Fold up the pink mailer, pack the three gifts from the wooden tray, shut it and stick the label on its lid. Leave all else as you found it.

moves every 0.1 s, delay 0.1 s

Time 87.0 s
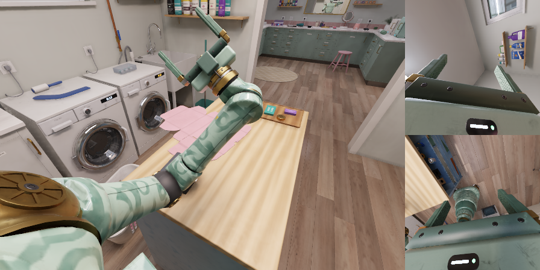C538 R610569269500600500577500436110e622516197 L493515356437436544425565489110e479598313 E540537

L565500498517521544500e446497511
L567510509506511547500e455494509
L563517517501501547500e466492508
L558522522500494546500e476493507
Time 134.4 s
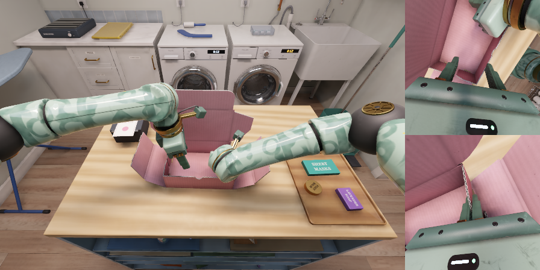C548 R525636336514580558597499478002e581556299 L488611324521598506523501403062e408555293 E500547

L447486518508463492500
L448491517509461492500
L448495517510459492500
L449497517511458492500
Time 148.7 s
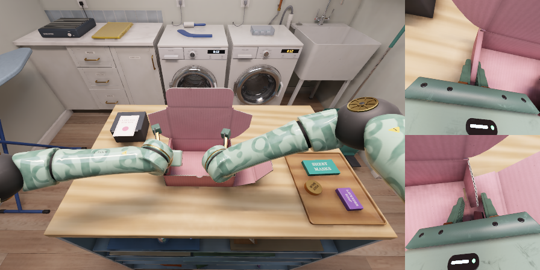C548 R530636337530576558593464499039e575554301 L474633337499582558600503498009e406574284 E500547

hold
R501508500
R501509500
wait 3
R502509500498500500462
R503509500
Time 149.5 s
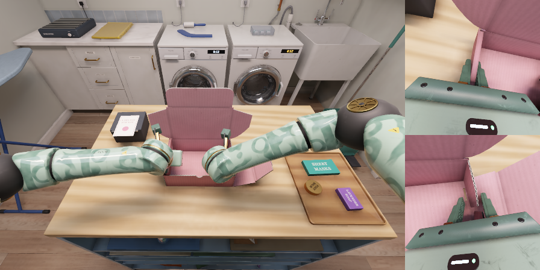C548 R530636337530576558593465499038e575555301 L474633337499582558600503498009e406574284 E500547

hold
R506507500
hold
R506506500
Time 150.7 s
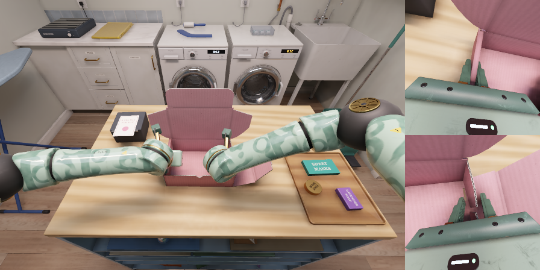C548 R530636337529576558594465499036e576555301 L474633337499582557600503498009e406574284 E500547

R500512500
R501513500
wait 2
R500509500499500502500
R500504500499500504500
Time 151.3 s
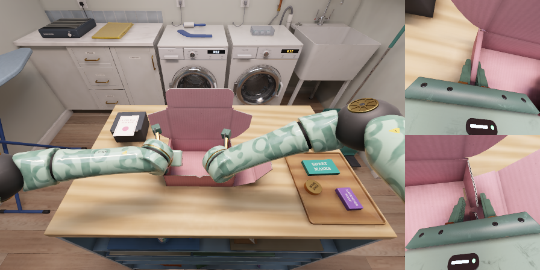C548 R530636337529576558594465499035e575555301 L474633337499582557600503498009e406574285 E500547

R498499500499500510500
R496493500500500516500e524492496
R495491500500500519500
R496491501500500518500
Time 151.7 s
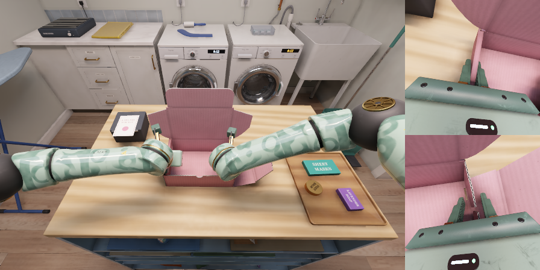C548 R529635336519580557597478499037e582553299 L474632337499582557600503498009e406573284 E500547

R497496500500500511500
hold
hold
hold
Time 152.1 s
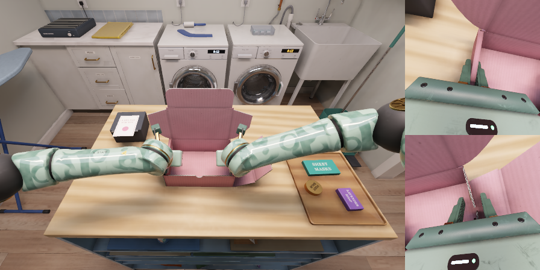C548 R528633336505582557600494499037e589553297 L474633337499582557600503498009e406573284 E500547

hold
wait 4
R501475499500500501500
R501449499
R506440500e515459497
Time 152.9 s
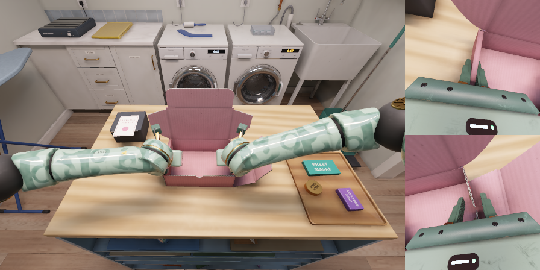C548 R528629336505582557600495499037e590550297 L474633337499582557600503498009e406573284 E500547

R514445500500500500500e518460493
R532461500500500501500
R550479499500500502500
R560491499500500502500
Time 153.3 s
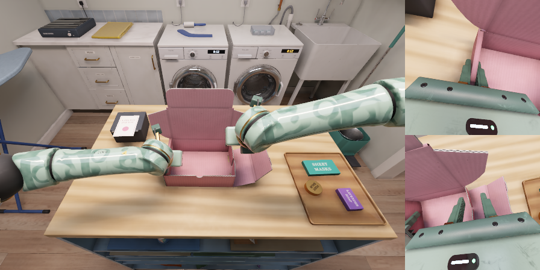C548 R535607336504582557600496499037e601536293 L475633337499582557600503498009e407574284 E500547

R561496499500500502500
R560498499500501502500
R556498499e537501457
R535499499500500501500
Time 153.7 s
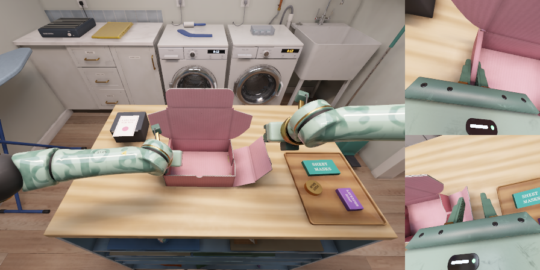C548 R561604336501582557600499499037e623537275 L474633337499582557600503498009e406574284 E500547

R512499500
hold
hold
R500500500
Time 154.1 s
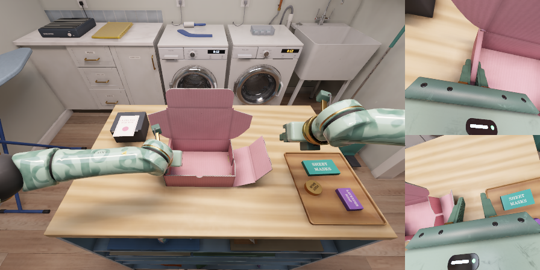C548 R570604336500582557600500499037e629537268 L474633337499582557600503498009e406574284 E500547

hold
R500509500500500500525
R499523500
R499534501500500499500
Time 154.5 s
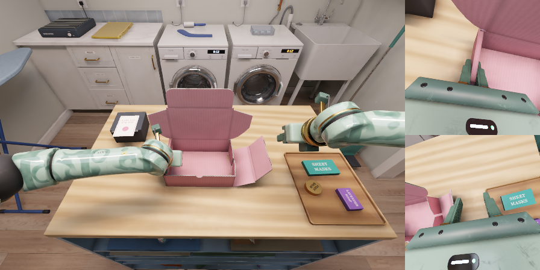C548 R570607336500582557600500499061e629537268 L474633337499582557600503498009e406574284 E500547

R499537501
R490525500
R476502499e484501519
R465485500e481492523
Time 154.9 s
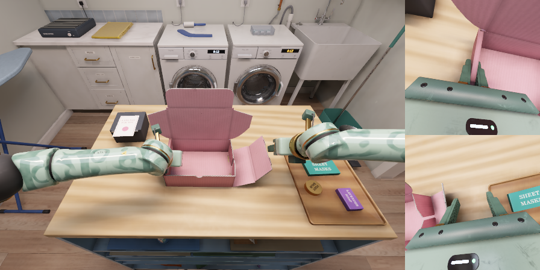C548 R568619336501582557600500499062e625544272 L474633337499582557600503498009e406574284 E500547

R461479501e478491524
R460481501e475490525
R459486500
R458493500
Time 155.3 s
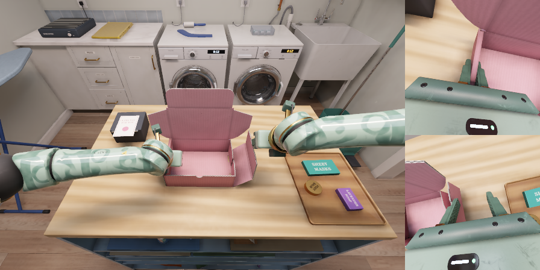C548 R550611337501582557600499499062e616540283 L474633337499582557600503498009e406574284 E500547

R456501501
R458509501
R462517501
R472526500e471517513
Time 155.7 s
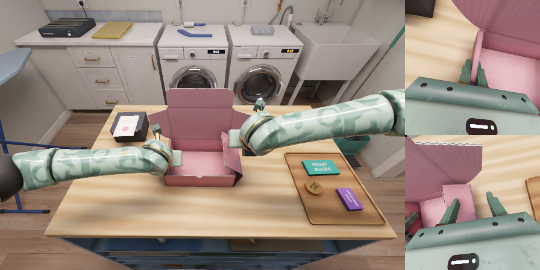C548 R532612337501582557600499499062e601541293 L474633337499582557600503498009e406574284 E500547

R484534500e480520507
R494530499e490518502
R500516499
hold
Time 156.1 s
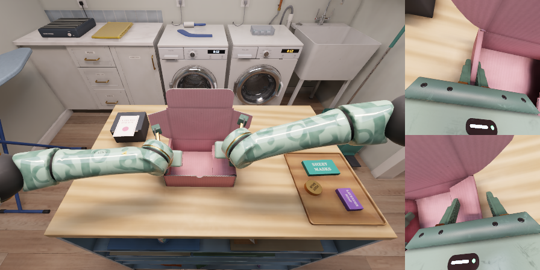C548 R525623337501582558600500499062e591549297 L474633337499582557600503498009e406574284 E500547

hold
hold
R501509501500500499468
R502518501500500498500
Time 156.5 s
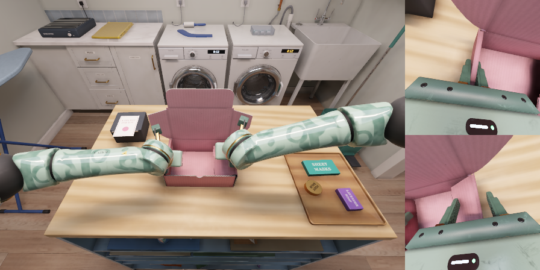C548 R526625337501582558600500499062e591550297 L474633337499582557600503498009e406574284 E500547

R503519501500500497500
R504514501500500497500
R505510501500500497500
R505508500500500496500
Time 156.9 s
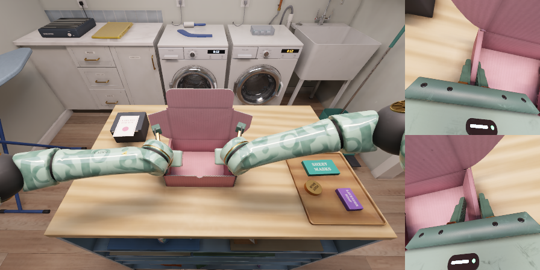C548 R527632337504582558600496499030e589554297 L474633337499582557600503498009e407574284 E500547

R503505500
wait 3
R500500500
hold
hold
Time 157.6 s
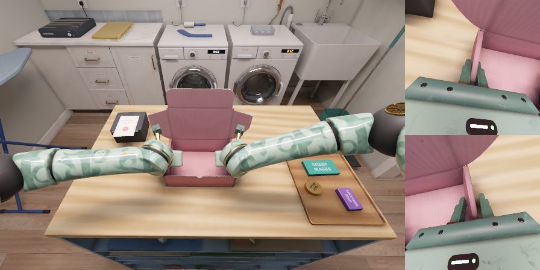C548 R528633337506582558600493499030e589555297 L474633337499582557600503498009e407574284 E500547

R500500500
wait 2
R503500500499500494510
R505500500499500488500e483495507
R505501500500500486500e478496507
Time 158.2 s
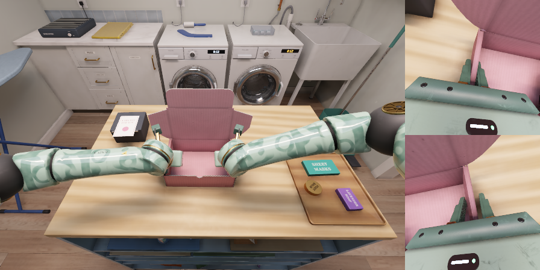C548 R528633337511581557599487499040e587555297 L474633337499582557600503498009e406574284 E500547

R504503500500501486500
R504505500500501487500
R503508500500500488500
R502511500500500492500
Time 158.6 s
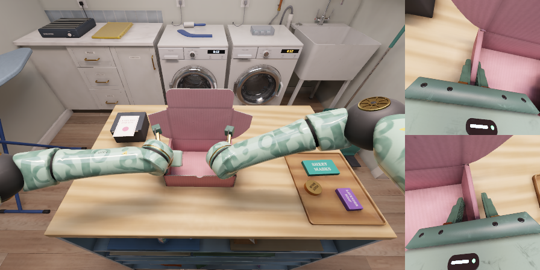C548 R530634337527578557595468499040e579554300 L474633337499582557600503498009e407574284 E500547

R501513500
hold
R502511500 L499501501
hold
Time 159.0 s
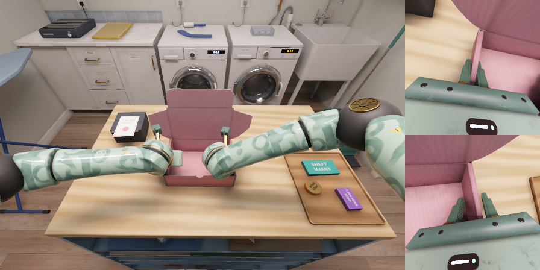C548 R530635338530577556593464500040e575555301 L474633337499582557600503498009e407574284 E500547

hold
R503510500502501500460
hold
R504511501
R504511501
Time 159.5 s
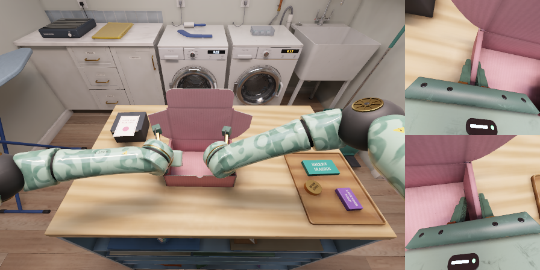C548 R530635337527579555594467500029e576555301 L474633337499582557600503498009e407574285 E500547

R504510501
R504509501
hold
hold
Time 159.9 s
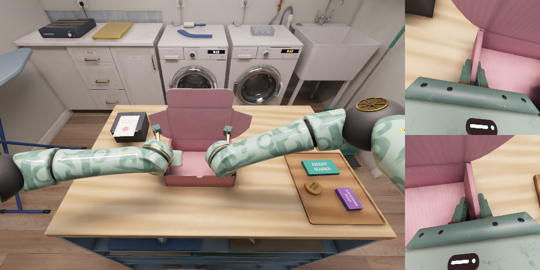C548 R529635337525579555595469501027e578555300 L474633337499582557600503498009e406574284 E500547

R504511501503501493511
R504512501
hold
R503510501
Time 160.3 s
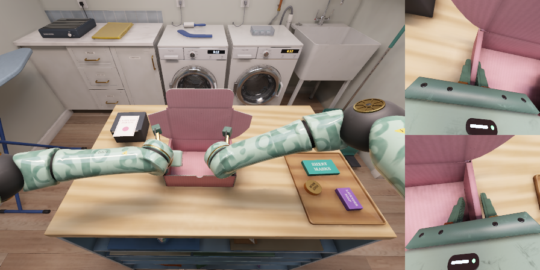C548 R530636337527579555594467501038e577555300 L474633337499582557600503498009e407574284 E500547

R503511501
R503512501
R503513501
hold
R503513501
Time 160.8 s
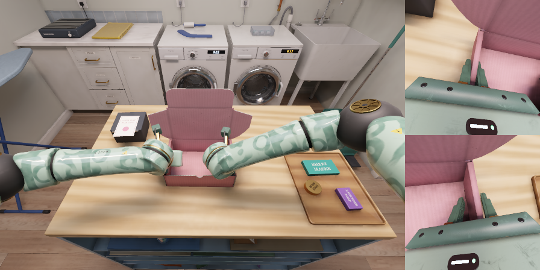C548 R530636337528578555594465501038e576555301 L474633337499582557600503498009e407574285 E500547

hold
R503509501503502500500
R502504501503502503500
R501500501503501509500
R499496501503501515500
R499494501503500518500e529496494
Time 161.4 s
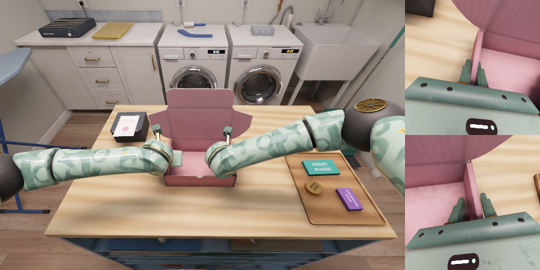C548 R530636337526579555595469500037e579555300 L475633337499582557600503498009e407574284 E500547

R496493501503499518500
R497495500501499512500
hold
R499500500
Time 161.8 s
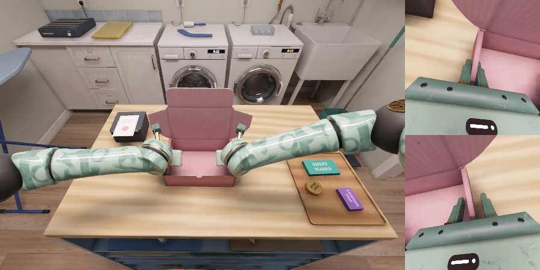C548 R528633337506582557600494499037e589553297 L474632337499582557600503497009e406573284 E500547

hold
R500500500500500500472
R501500500
R503500500 L501500500
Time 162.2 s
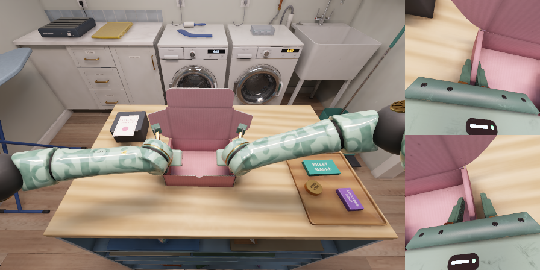C548 R528633337505582557600495499037e590554297 L474632337499582557600503497009e406573284 E500547

R509500501 L509500501
R518500502 L518500502
R526500503 L526501502
R533500504501500499497 L530500503e530502512
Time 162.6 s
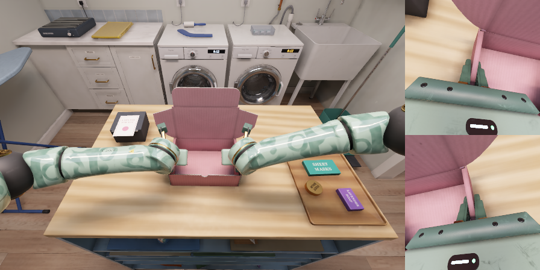C548 R533633338504582557600495500011e593553295 L480632337499582557600503498009e410574285 E500547

R535500504 L532500503e534502512
R536500505 L533500503e536503510
R536500505 L533500502500499502500e535503508
R534500504 L531500502
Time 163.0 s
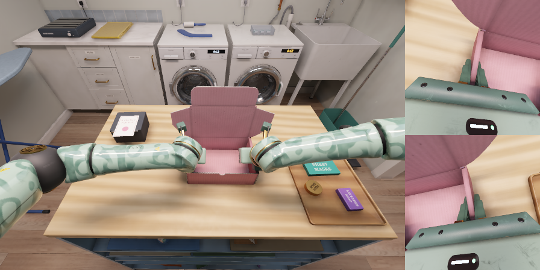C548 R547633340502582557600497501010e605552290 L494633339499582557600503498009e423576290 E500547

R530500503500501497500 L527500502
R524500502 L521500502
R514500502 L511500501
hold
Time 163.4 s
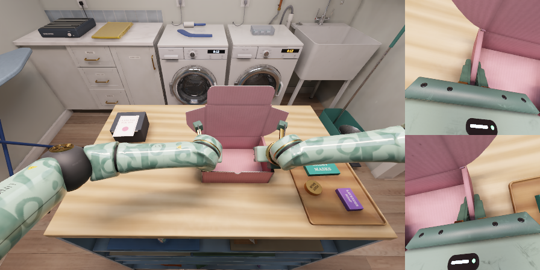C548 R557633341502582557600497501010e613550284 L504633340498582557600503498009e434577292 E500547

hold
hold
R502497500500501497524e496496504 L499497500500500503525
R502492499e498493503 L499492499
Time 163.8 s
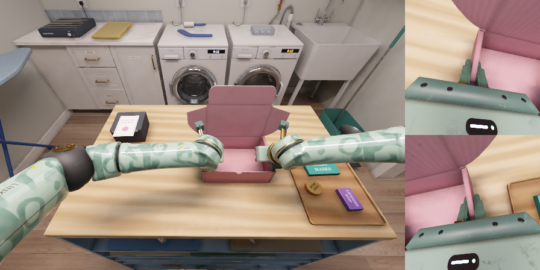C548 R559633341502582557600497501010e614550283 L505633340499582557600503498009e436577292 E500547

R499481492500501500500e504488498 L500480493500499500500
R498470485500501502500 L500470488500499498500
R498464482500500503500 L501464486500499497500e493487505
R502466483499498502500 L499465485499499497500e492485506
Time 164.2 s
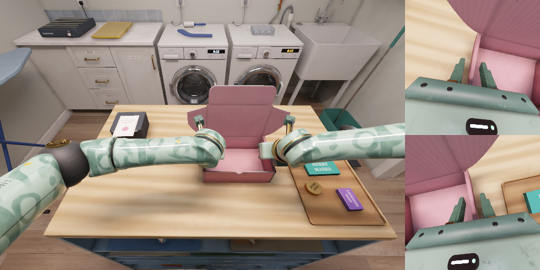C548 R559623337502582557600498500034e617545282 L505623337499582557600502499034e434575293 E500547

R518474489495486497500 L484471486494499498500
R534481495491473492500 L469477486489500499500
R539488497490466489500 L460480485487500500500
R536495497489463488500 L458480484486500500500
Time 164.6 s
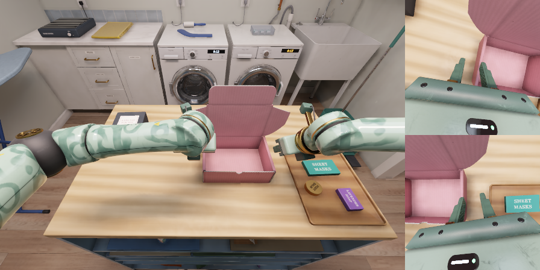C548 R569613333493587549596492527034e626536271 L496611331501587549600500499034e426569294 E500547

R535501497488461488500e511499482 L456479485485500500500
R539504497488460487500e508508487 L454478484485499500500
R543506495487458486500e504507494 L461481486487499500500
R542507494487457486500 L479489492492500501500
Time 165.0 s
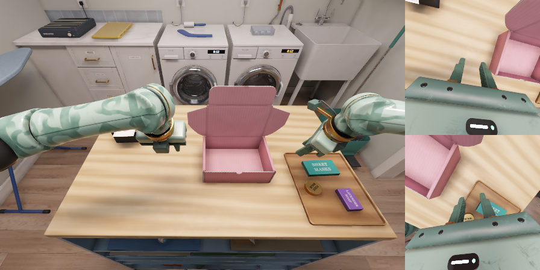C548 R585614332488595527563486576034e632536262 L478603324501595530600499500034e409560291 E500547

R542511495487458487500
R549521496487458486500 L500500500
R546523496489465488500 L500500499
R526513497494481493500
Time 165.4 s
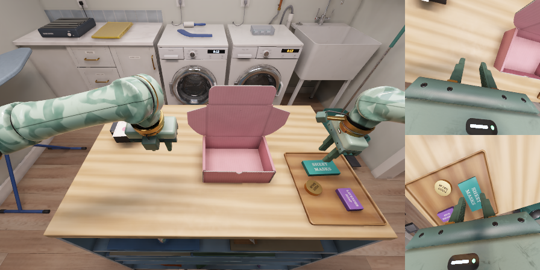C548 R605620330497600503505497600034e631538264 L475601323500597525600500500034e405557289 E500547

R507503499
R500500500500499499500
hold
L500500500
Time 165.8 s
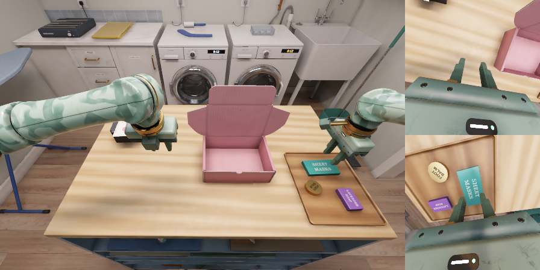C548 R609622330500600500495500600034e630539266 L475601323500597525600500500034e405556290 E500547

hold
hold
R499498499 L499500498
hold
hold
